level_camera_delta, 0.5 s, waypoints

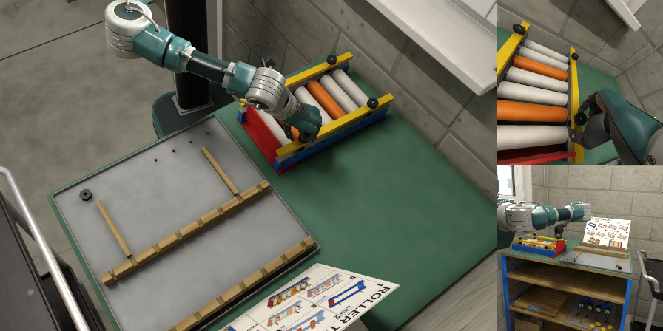R 178 901 637, 1 100 1, 100 -1 9, 21, tips 15 23 125, 16 76 126, 6 43 74, -10 40 66, -21 40 59. Base. Camera 1013, 5 86 51, 100 -5 0

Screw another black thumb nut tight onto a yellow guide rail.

R518502508500501500497t500500500i499495499m500500500r500500499l500500500 B500500499
